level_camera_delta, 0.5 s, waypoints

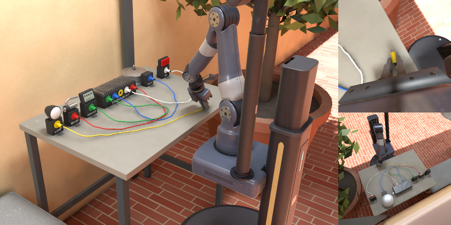R 181 871 1728, 34 89 29, 65 0 -76, 13. Base. Camera 886, 0 46 89, 100 -1 0

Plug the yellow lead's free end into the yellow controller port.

R396421524505434500487 B500500500
